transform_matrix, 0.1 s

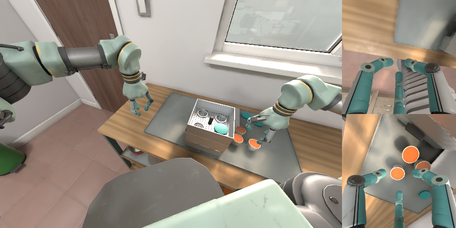R 268 -493 853, -1 0 -100, 79 -61 -1, 65, tips 0 -40 147, 35 20 146, -35 20 147. L 498 3 933, -1 0 -100, 2 -100 0, 31, tips 0 23 146, 21 -12 147, -20 -12 146. Base. Camera 101 -25 1297, 66 -19 -73, -28 -96 0
right matrix: 0.608 0.794 -0.006 0.268 0.794 -0.608 0.002 -0.493 -0.002 -0.006 -1.000 0.853; gripper: 0.065; thumb: 0.000 -0.040 0.147; index: 0.035 0.020 0.146; middle: -0.035 0.020 0.147
left matrix: 1.000 0.024 -0.005 0.498 0.024 -1.000 0.004 0.003 -0.005 -0.004 -1.000 0.933; gripper: 0.031; thumb: 0.000 0.023 0.146; index: 0.021 -0.012 0.147; middle: -0.020 -0.012 0.146
base: 0.000 0.000 0.000

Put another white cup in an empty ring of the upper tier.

right matrix: 0.706 0.708 0.002 0.261 0.708 -0.706 0.002 -0.513 0.002 0.000 -1.000 0.815; thumb: 0.000 -0.041 0.147; middle: -0.035 0.021 0.147
left matrix: 1.000 0.024 -0.005 0.497 0.024 -1.000 0.005 0.003 -0.005 -0.005 -1.000 0.933; index: 0.021 -0.012 0.146; middle: -0.020 -0.011 0.146
